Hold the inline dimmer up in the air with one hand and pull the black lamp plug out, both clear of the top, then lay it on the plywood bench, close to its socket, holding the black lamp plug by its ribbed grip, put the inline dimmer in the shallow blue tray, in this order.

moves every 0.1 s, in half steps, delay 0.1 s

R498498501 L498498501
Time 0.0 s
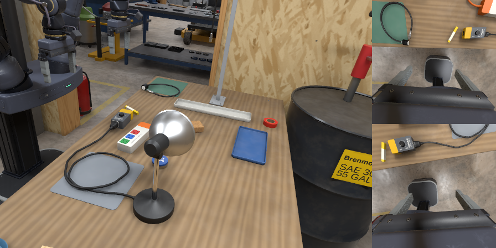C529 R400590472500600500467500405110e328502471 L436582545500600500467500406110e385501600

B503499498
B512495494
B524490489
L503502496 B536484484
B546480479
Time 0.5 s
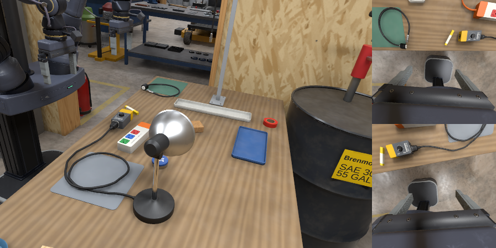C529 R405590464500600500465500406110e332502464 L442582536500600500465500406110e393502593

B554476474
B559474472
B561472471
B560473472
B557474473
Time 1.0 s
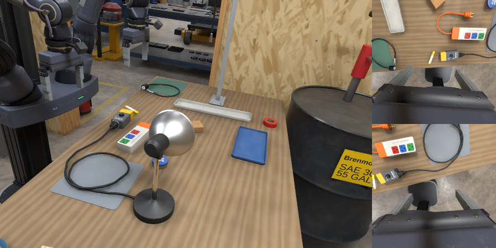C529 R418590437500600500457500410110e344502446 L461582505500600500457500410110e414502569

B554476475
B545480479
B534485483
B523490489
B511496495
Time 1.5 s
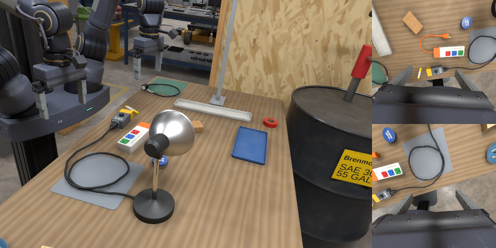C529 R427590411500600500450500414110e355502424 L475582476500600500450500414110e436501541

hold
hold
hold
hold
hold
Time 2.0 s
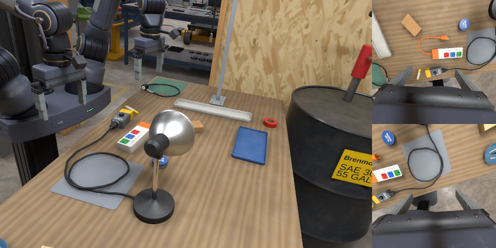C529 R427590411500600500450500414110e356502424 L476582475500600500449500414110e437502540

hold
hold
R499500506500496500460 L497502505499504498470
R502500512500490497460 L493508508496508498500
R505502522502482496460 L488516514493516498500
R508502529502474493500 L486522521489522496500
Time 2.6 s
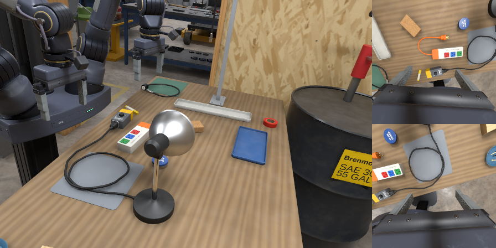C529 R428590413501600501456501410094e355502424 L475584477501600498445498417108e436501542

R512506537504468492462 L483528527488528494500
R511506542504464492500 L480532529487532493500
R512506544504460492500 L478534530485536494500
R511506545504460492500 L478534530485536494500
R513506546504460489500 L478534530485534494500
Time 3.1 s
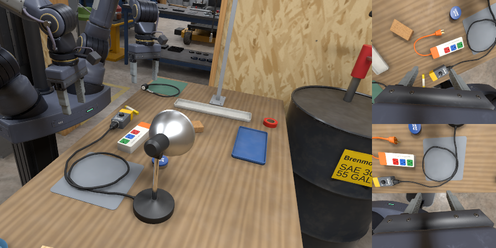C529 R431592423507600505487506401056e355502424 L470592484503599485423493436080e432501553

R512506544504460489500 L477534532487534493500
R511506545504460492500 L477534532487534493500
R511506545504460492500 L477534532485536494500
R511506545505460491500 L478534530485536494500
R512506544505462491500 L477534532485534494500
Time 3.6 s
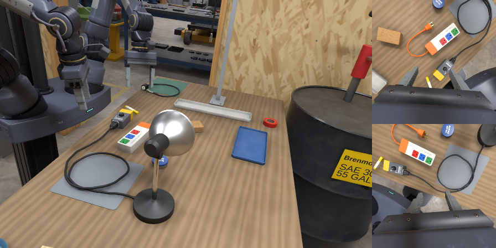C529 R434594435512598512523509403056e357502424 L465601491502596471407491464080e427501561

R509506544504462492500 L475534530486534496500
R511506545502460490500 L475534530486536496500
R511506545504460489500 L475534530487536493500
R509506544505462491500 L475534530487534493500
R509506544504462492500 L474534531485534494500
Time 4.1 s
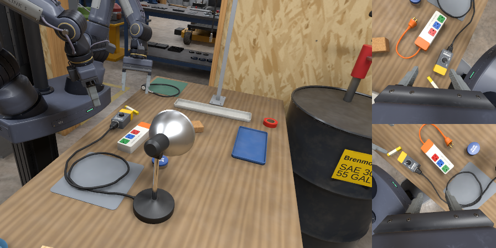C529 R438595446514597520555509417056e361502423 L459610499497591460400494494080e425501564

R511506545504460492500 L474534531485536494500
R509504544505460491500 L478528527487532493500
R507506543505462491500 L480524523489528493500
R508506545504460489500 L484518518492520496500
R509506547502460490500 L490512513495514497500
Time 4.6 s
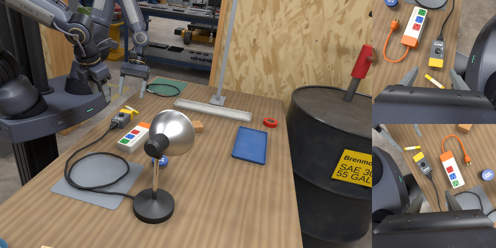C529 R440597457513595529581506442056e367504420 L454618505489587452402499520080e428502564

R509504544504460492500
R508506542505462491500
R507506541505464491500
R505504535504470492500
R504502525501478494500
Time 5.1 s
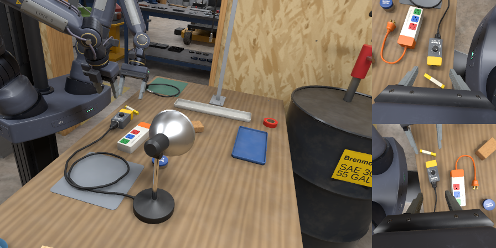C529 R443599467509593536596501471056e375507418 L454618506489587451403500523080e429502563

R502500516500486497500 L497500500
R499500508502494499500
hold
hold
hold
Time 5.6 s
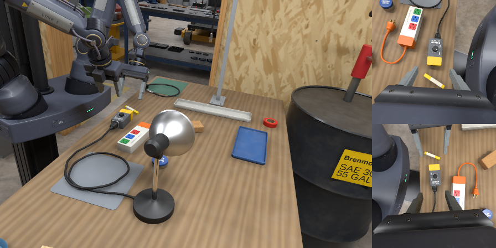C529 R443599469508593537597500477056e376507418 L453618506489587451403500523080e429502563

hold
hold
hold
R497498500 L496498501
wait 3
L496510495
L494522487
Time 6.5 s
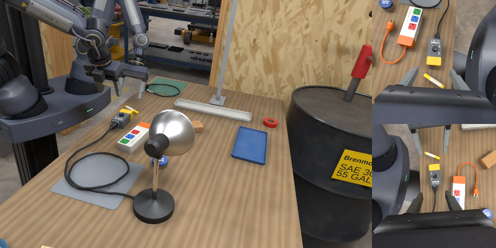C529 R443599469508593537597500477056e376507418 L453618506489587451403500523080e429502563

L492542473
L490556465
L488558466
L489550473
L492532483
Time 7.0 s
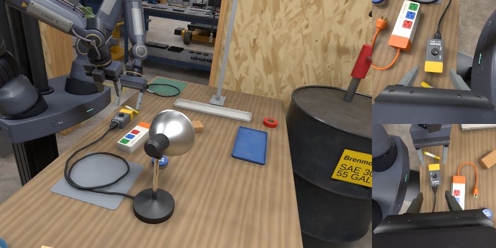C529 R443599469509593537597500477056e376507418 L451631498488587451403500523080e450509556

L495516491
hold
R497498500
hold
L497500500500500500460
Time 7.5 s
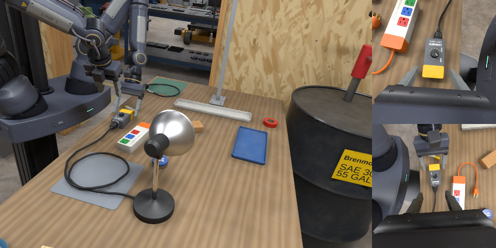C529 R443599469508593537597500477056e376507418 L451634497489587451403500523080e454512557

L498500501500500500460
L498500501500500500460
hold
L497498500500500500460
L497498500500500500460
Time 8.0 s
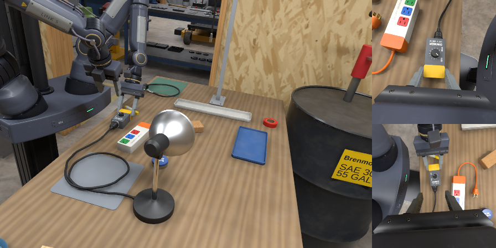C529 R443599469508593537597500477056e376507418 L451634497489587451403500523050e454512557

L497498500500500500490
L497498500500500500490
L498498501500500500490
hold
hold
hold
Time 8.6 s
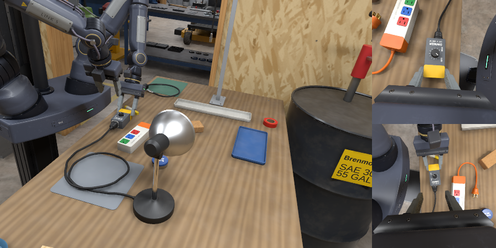C529 R443599469508593537597500477056e376507418 L451634497489587452403500523049e454512557

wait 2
L497492500
L497482500
L499462498
L500446500
L500430500
L497422500
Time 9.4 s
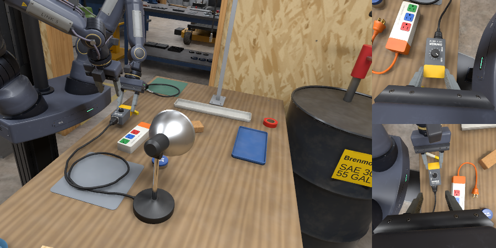C529 R443599469508593537597500477056e376507418 L451626497489587452403500523049e439504556

L497424500
L498432501
L500450503
L498468501
L499484498
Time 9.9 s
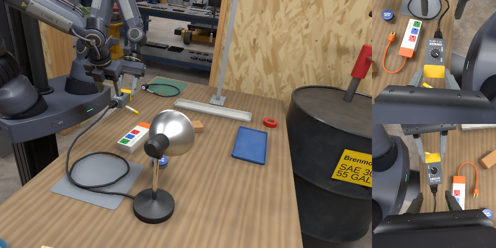C529 R443599469508593537597500477056e376507418 L451610497489587452403500523049e423501566

hold
hold
hold
hold
R498508504
R498520507
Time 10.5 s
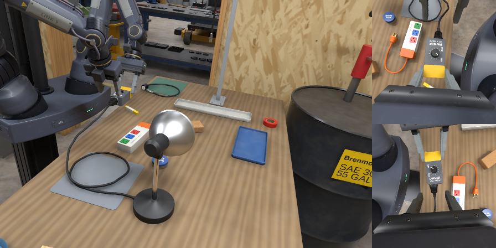C529 R443599469509593537597500477056e376507418 L451609497489587452403500523049e422501566

R499538511500498500500
R500548516
R500546516
R500536513
R500524510
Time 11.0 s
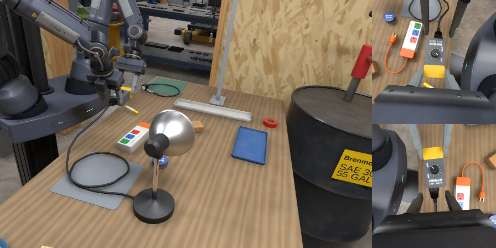C529 R443609472508593537597501478056e383510417 L451609497489587452403500523049e422501566

R501514507
hold
hold
hold
R497498500502500499460
R497498500502500499460
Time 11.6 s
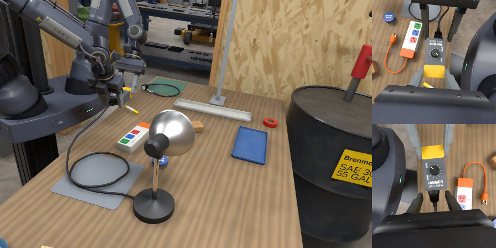C529 R444612474508593537597500478056e386511418 L451609497489587452403500523049e422501566

R497498500500500500460
hold
hold
R498500501500500500460
R498500501500500500472 L497498500497500500500
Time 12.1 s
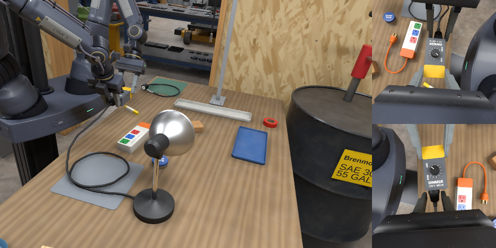C529 R444612474508592537597500478026e386511417 L451609497488587452403500523049e422501566

hold
hold
hold
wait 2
R495496491497500500500
R493494482496500501500
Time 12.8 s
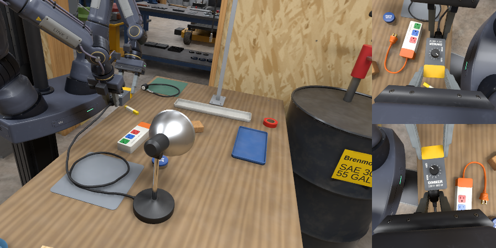C529 R444612473508593537597500478025e386511418 L451609497489586451403500523049e422501566

R493494478494500502500 L498498501500500500500
R493494475494500502500
R492494473491500502500
R492494473
R492496473
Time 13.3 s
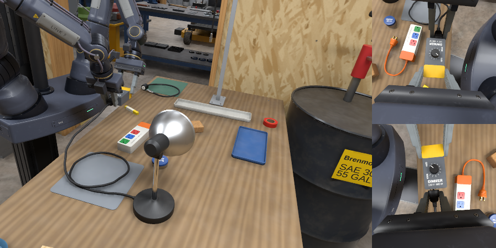C529 R443611471508594534597500478025e384510418 L450609495488585449403500523049e423501566

R494496477496500501500
R496496485
R497498490 L498498501
hold
hold
